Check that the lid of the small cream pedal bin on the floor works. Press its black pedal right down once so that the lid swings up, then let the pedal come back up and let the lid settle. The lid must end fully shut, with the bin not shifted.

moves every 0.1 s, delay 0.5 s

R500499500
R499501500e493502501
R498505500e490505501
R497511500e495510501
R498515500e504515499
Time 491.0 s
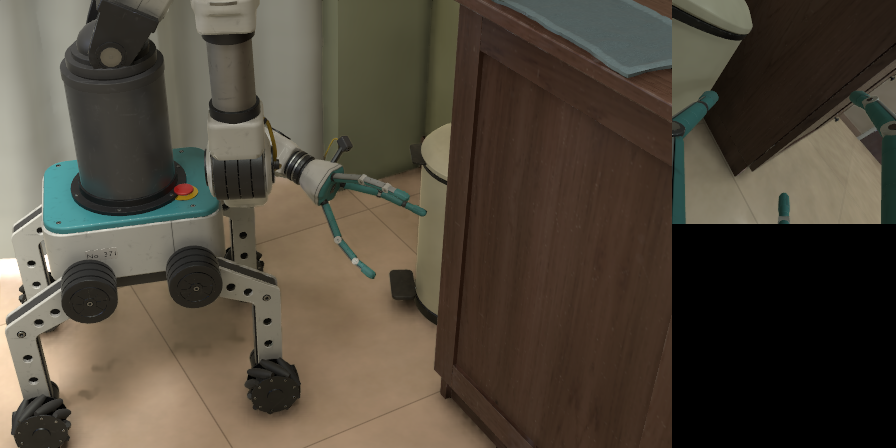C534 R528743611581525446451478416175t500404700i583548700m417548700e463686569

R499517500e511518499
R500515500500500500500e511518498
R501512500e513515499
R502508501e510511499
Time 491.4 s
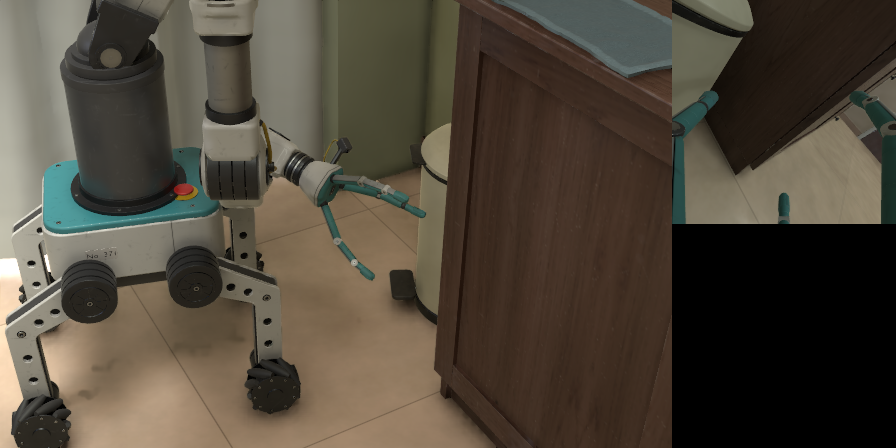C534 R528745610580525446451478416175t500404700i583548700m417548700e462686569

R502503501
hold
hold
hold
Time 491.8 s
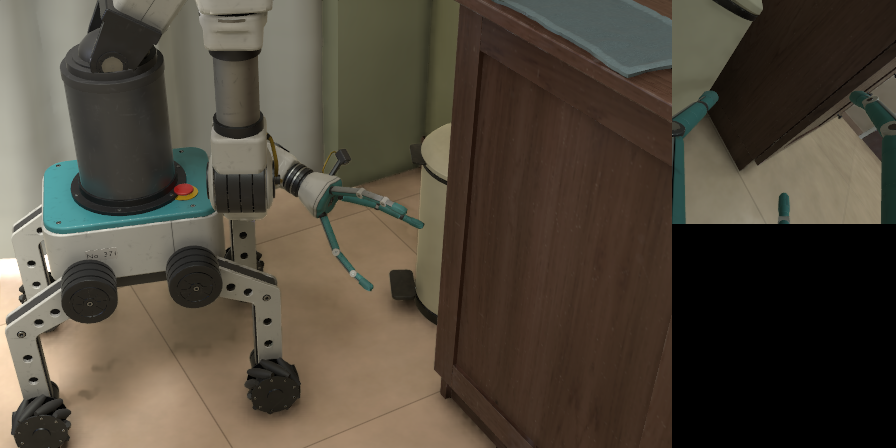C534 R527751610581526446451478416175t500404700i583548700m417548700e464692569

hold
Rt500512505i495498503m505497503
Rt500556515i474488510m524486510
Rt500601509i444473514m554468514
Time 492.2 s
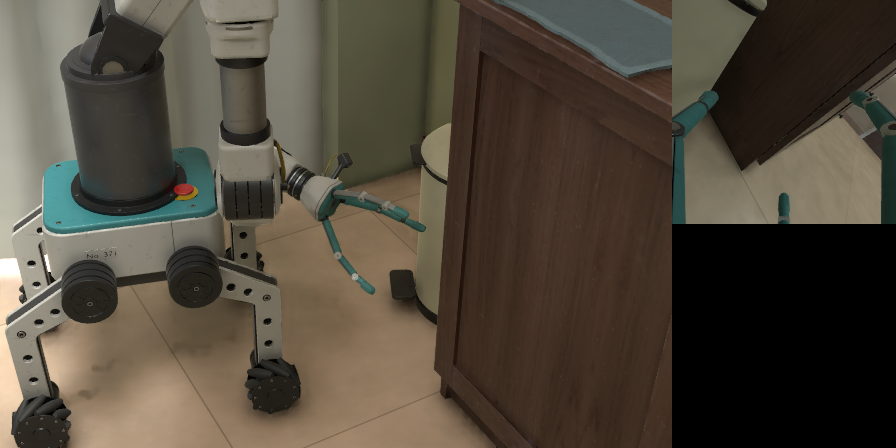C534 R528752611581525446451478416175t500404700i583548700m417548700e466695569

Rt500628484i434468510m563462511
Rt500609462i443471502m555467502
Ri467483498m531482498
Rt500520486i493497500m511494499
Ri502501500m501500499
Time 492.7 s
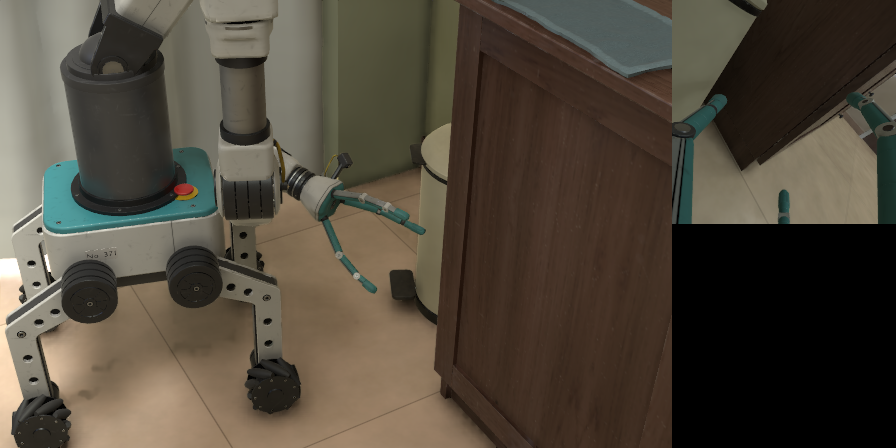C534 R528752611581526446451478416153t500426708i575544704m425543704e466695569

Rt500484510i501498490m505499489
Rt500454520i500495465m498503464
Rt500437518i507498442m495505443
Rt500454509i511500450m485512448
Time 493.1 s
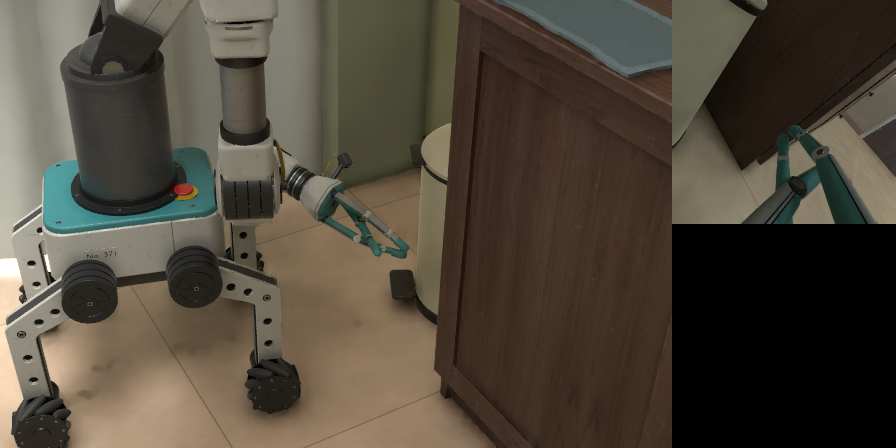C534 R528752611581526446451478416045t500573678i502508713m494501713e466695569

hold
Rt500488503i504504492
Rt500492501i502502494
Ri501501495
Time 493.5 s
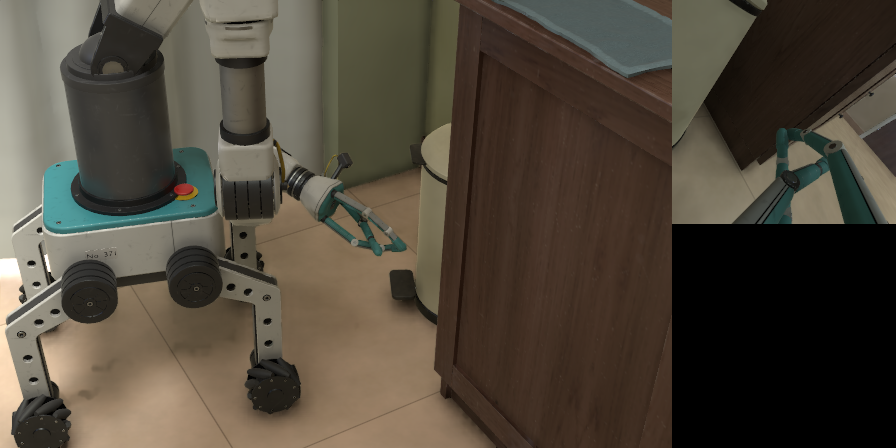C534 R528752611580526446451478416020t500539695i501507690m501496686e466695569

R499502505501498501500t500495501e504500500
R497508512504495503500e505500500
R494517521508491506500e506500498
R492524528511488508500e506500496
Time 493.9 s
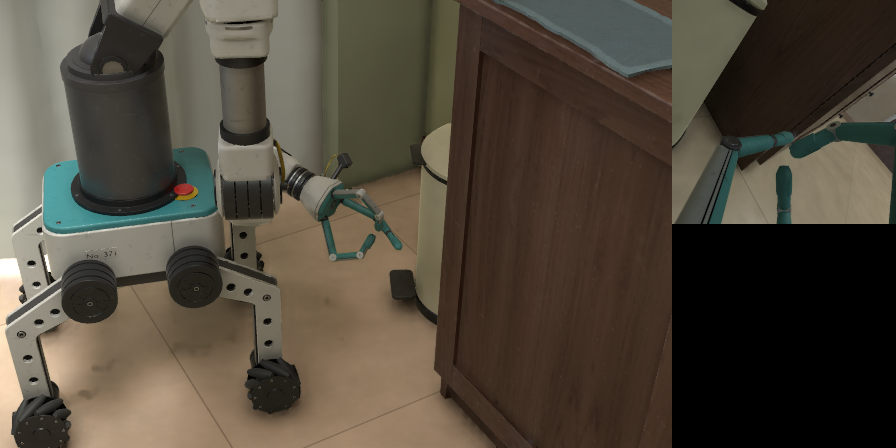C534 R528752611580526446451478416012t500507699i513507651m487508646e466695569

R492529532513486510500e506500494
R494530533514485511500
R495531532515484511500
R497531530515484511500
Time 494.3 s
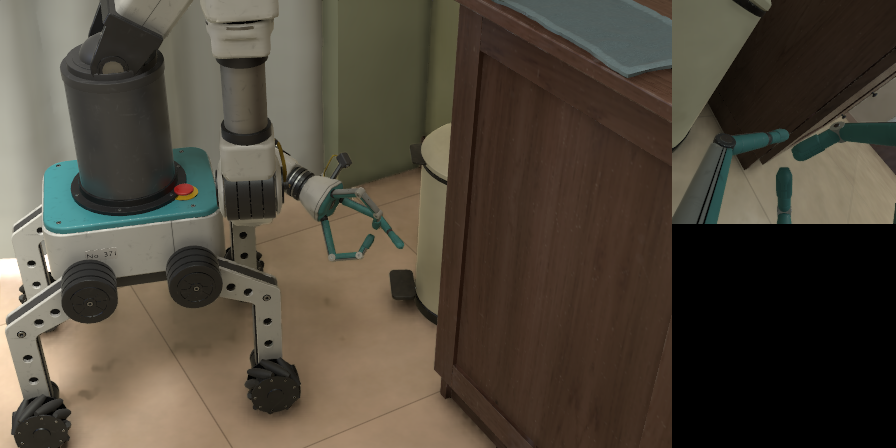C534 R528755613582529450454480413009t500500700i513508646m486508646e467695569

R498531528514484511500
R500530527514484512500
R502530525514484512500
R504530524515484512500
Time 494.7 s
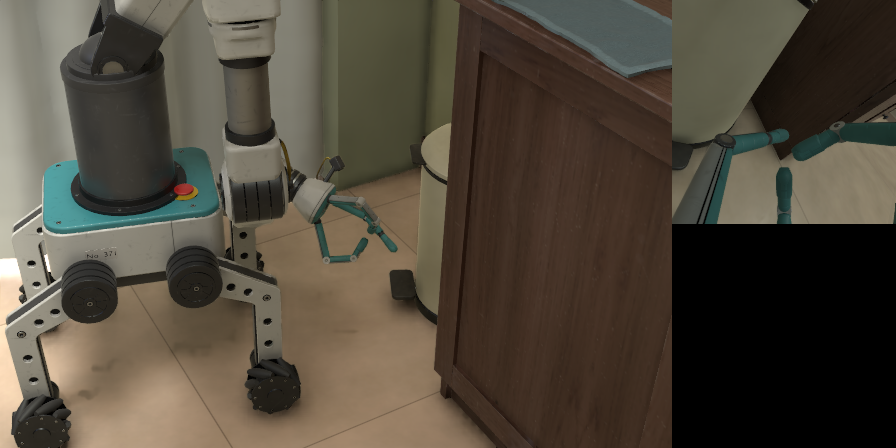C534 R526766626584545470471490405009t500500700i513508646m486508646e469695566

R506531522515484511500e519495483
R508530521515484511500
R508528518513485511500
R509525515512487510500
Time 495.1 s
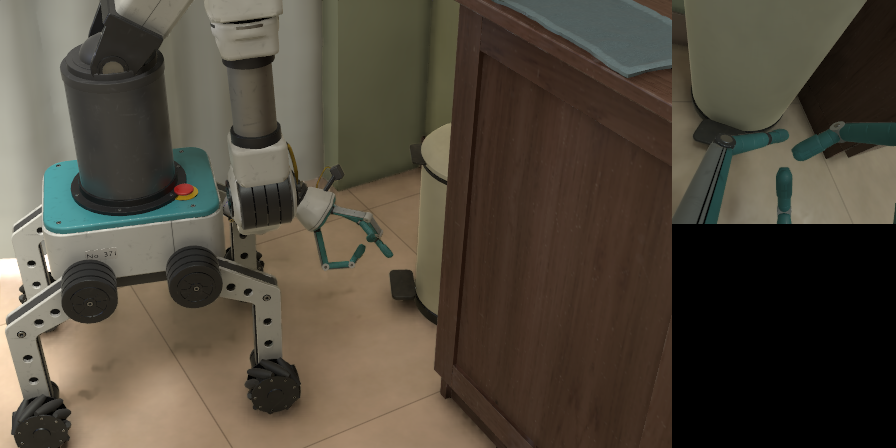C534 R525778637581559495491504401009t500500700i513508646m486508646e474694561

R507520511510489508500
R506515508508491506500
R503509505505494504500
R502504502
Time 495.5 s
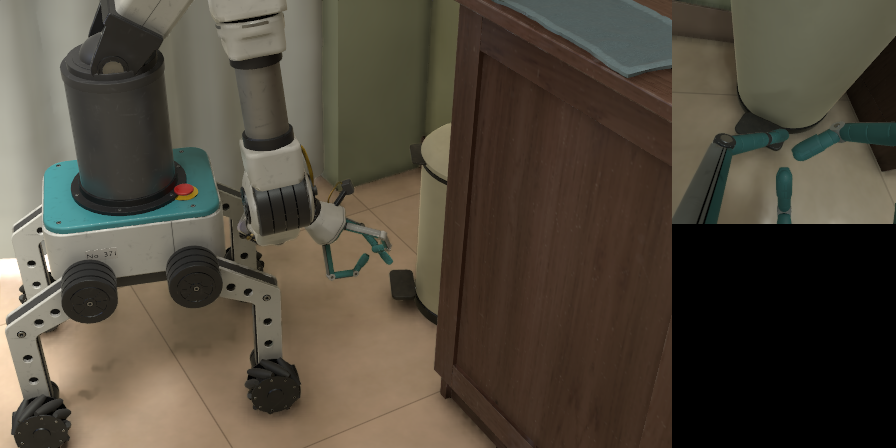C534 R527790647571567521508522403009t500500700i513508646m486508646e481692556

hold
hold
hold
hold
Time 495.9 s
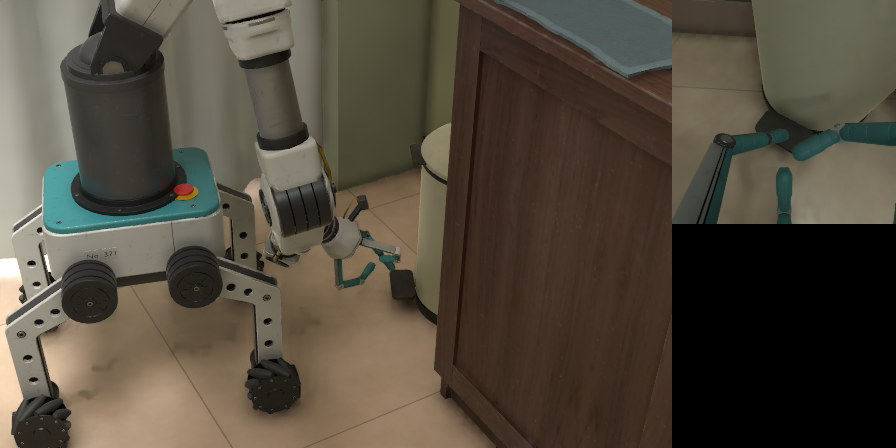C534 R528797652562570536516533407009t500500700i513508646m486508646e486691555

hold
R501498500
hold
hold
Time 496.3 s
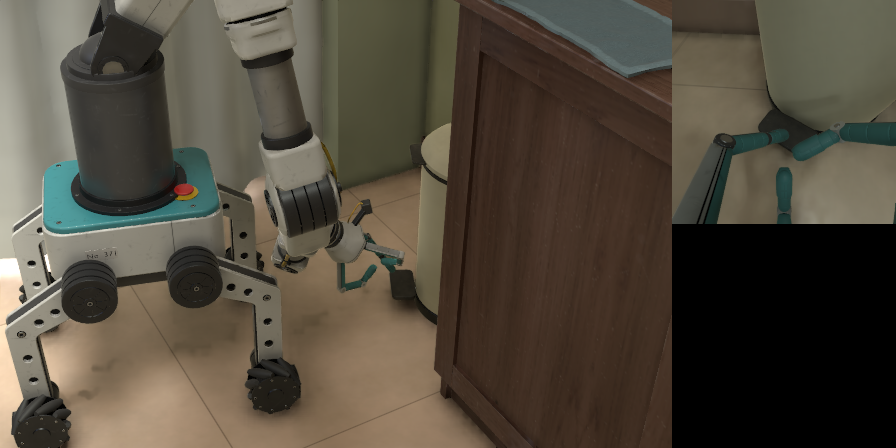C534 R529798653559570539518536408009t500500700i513508646m486508646e487691554

hold
R502502501
R504506502
R506510503
R507513504
R507514503
R505513502
R502512500
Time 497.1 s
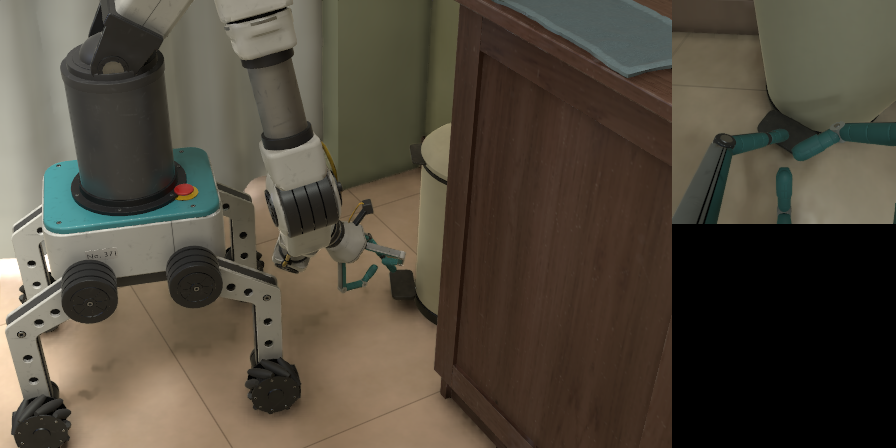C534 R530799653559570539518536408009t500500700i513508646m486508646e488691555

R500511500
R499511500
R499511500
R499514499
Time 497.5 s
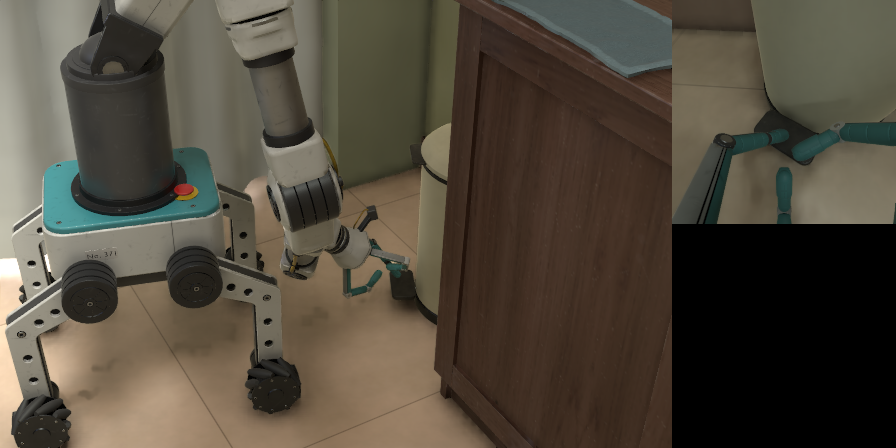C534 R532803654560570539518536408009t500500700i513508646m486508646e488691559

R500518499t500499501
R500519499
R500519498t500498502
R499517498
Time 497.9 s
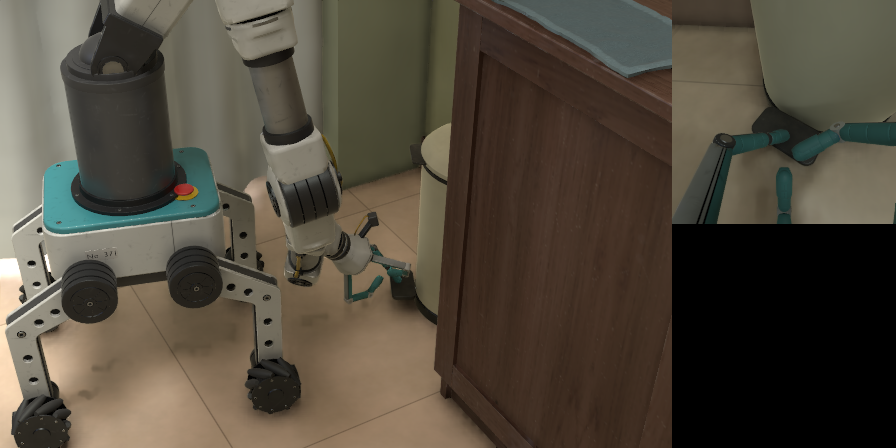C534 R532807654560570539518536409009t500501699i513508646m486508646e488692563

R499515499
hold
hold
hold
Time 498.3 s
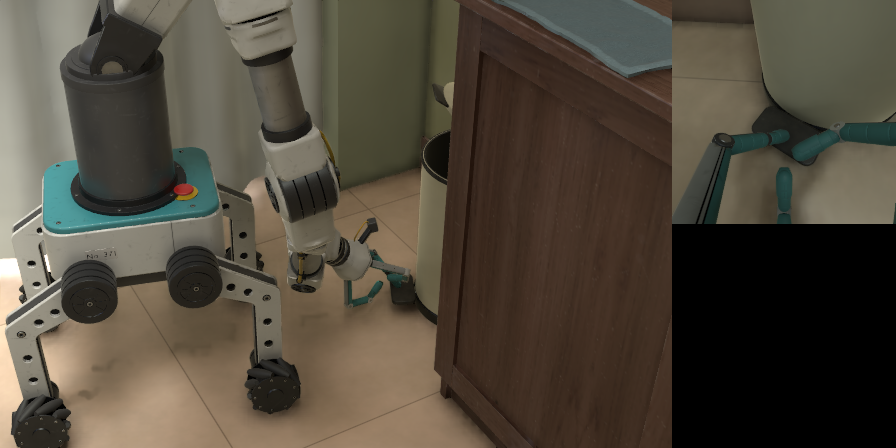C534 R532811654560569539518536409009t500501699i513508646m486508646e487692568

hold
R499501499
R499497499
R499493499
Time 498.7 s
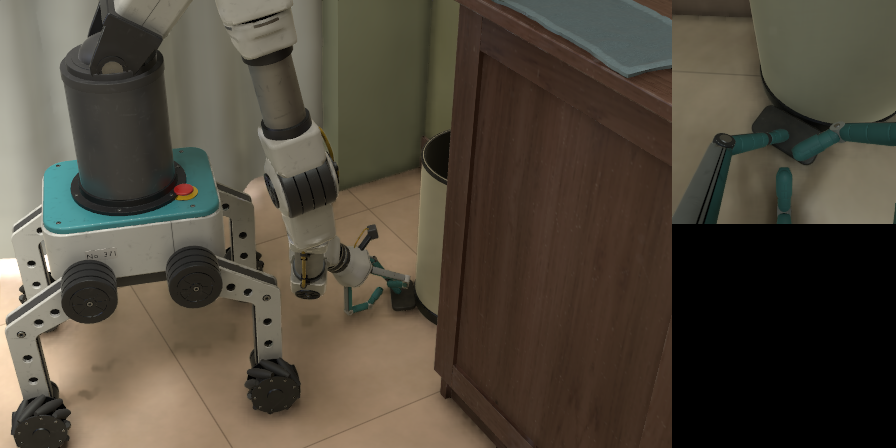C534 R532814654560569539518536409009t500500699i513508646m486508646e487693571

R499489501
R500487500
R500488500
R500490500
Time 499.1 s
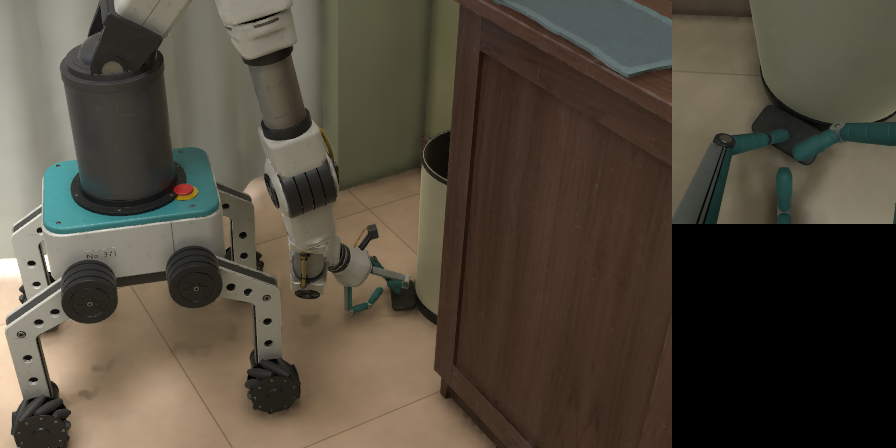C534 R532814654560570539518536408009t500499700i513508646m486508646e487693570

R499492500
R499494499t500501500
R499494500
R500493500t500501499
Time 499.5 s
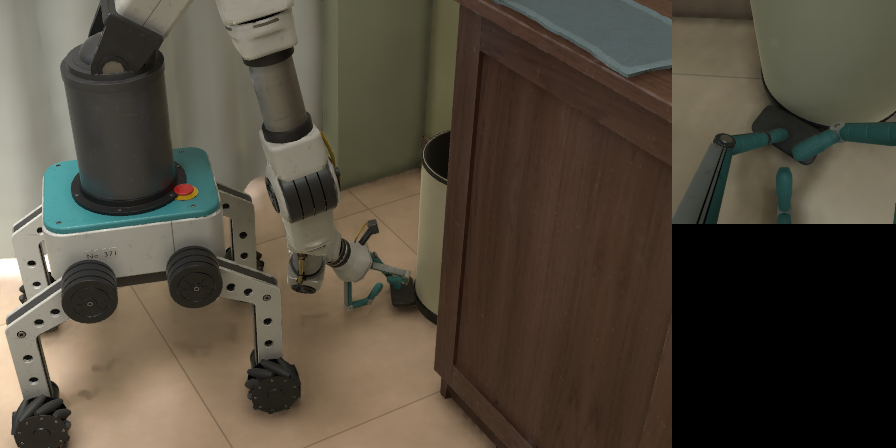C534 R532810654559570539518536408009t500499700i513508646m486508646e487692567

R500491500
R500488500500501500500
R498484500500503500500
R494477498499505500500
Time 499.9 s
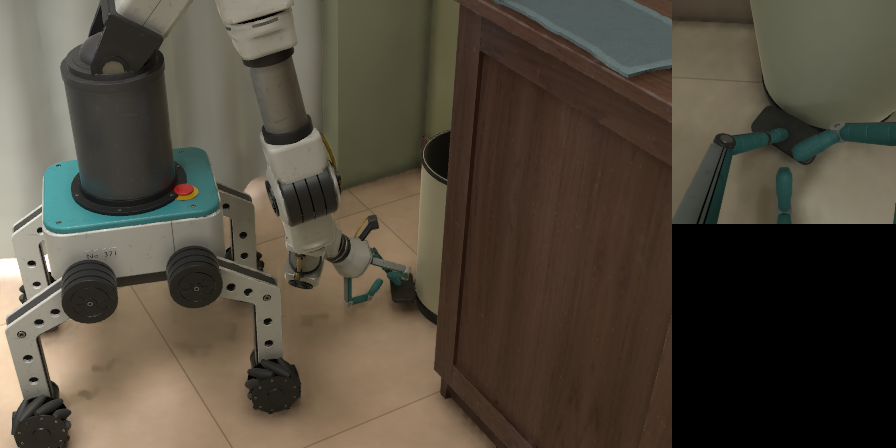C534 R532808654559570539518536408009t500500701i513508646m486508646e487692563

R490471495499507500500
R483466490499508500500e490498478
R478465486500509500500
R475468485500508500500
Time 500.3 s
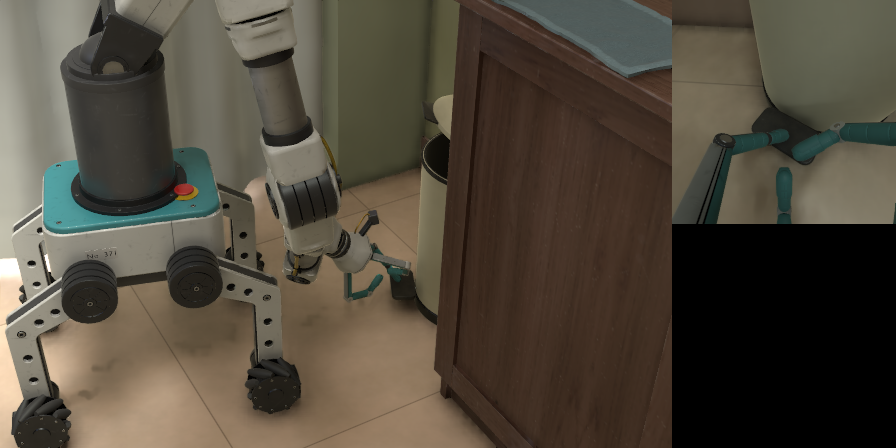C534 R532804654560571538517536408009t500500700i513508646m486508646e487692560

R476474486500506500500
R482481488500504499500
R487487492500503499500
R493492495
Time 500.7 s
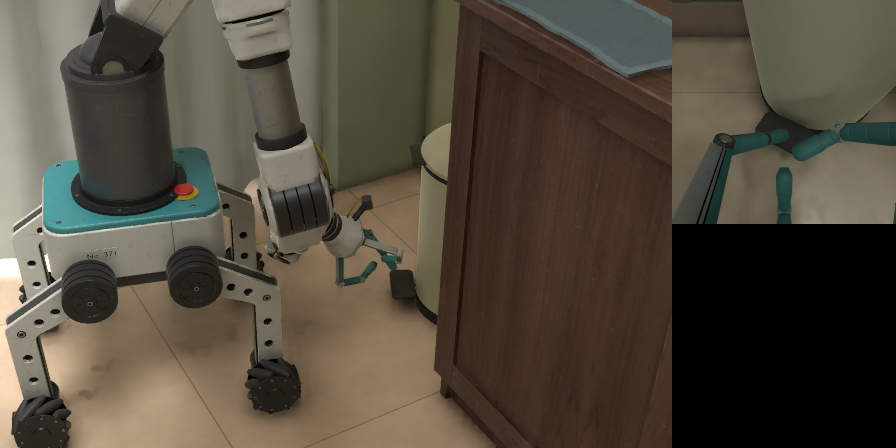C534 R528795651562571533510535407009t500500700i513508646m486508646e484692555

hold
hold
hold
Rt500499500i501500501m500500501
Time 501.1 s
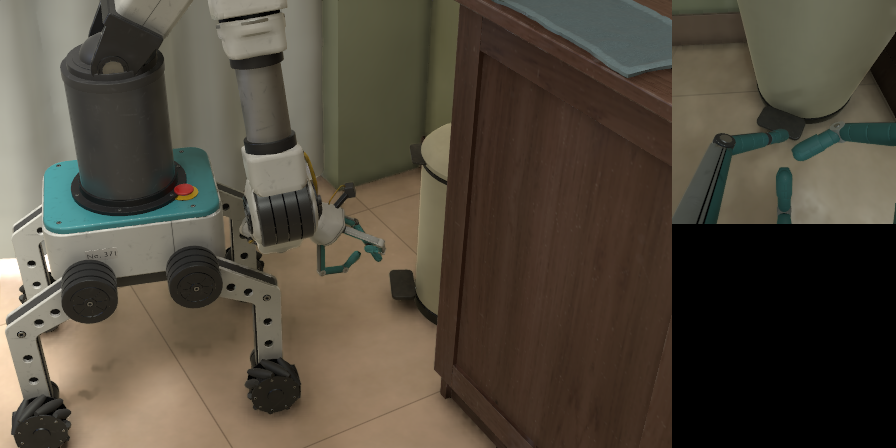C534 R520786646564571529503535406009t500500700i513508646m486508646e479691547

Rt500486504i506503515m495503515
Rt500455509i525514541m476514541
Rt500431505i551529549m449529549
Rt500431496i559534532m441534532
Rt500452491
Ri516510500m483510500
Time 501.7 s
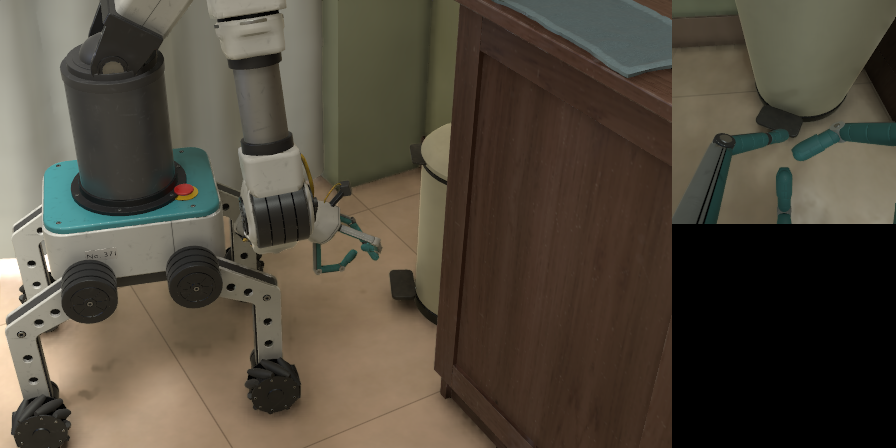C534 R519785645564571528502535406009t500500700i514508646m486508646e478691547

Rm496502500
hold
Rt500499500
hold
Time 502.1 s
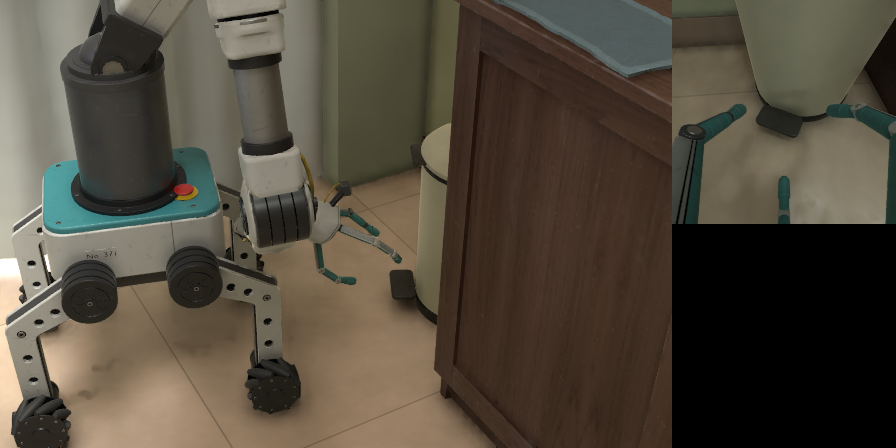C534 R519785645564571528502535406158t500418704i576543700m425544700e478691547

hold
hold
hold
hold
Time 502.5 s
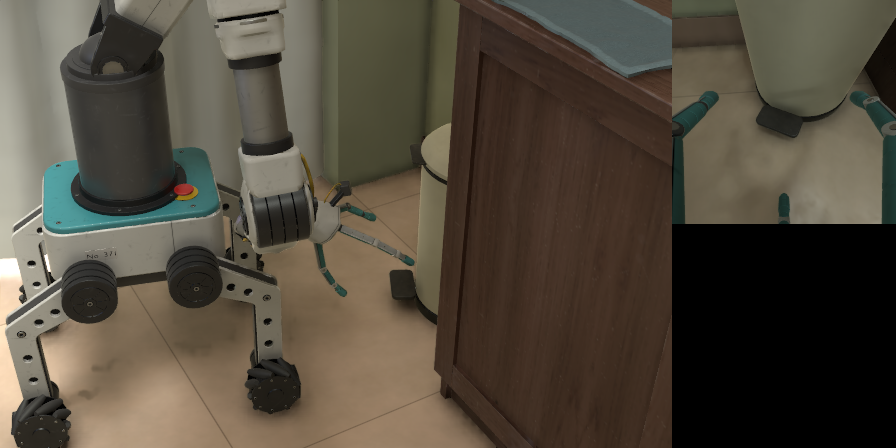C534 R519785645564571528502535406175t500404700i583548699m416548699e478691547

hold
hold
hold
hold
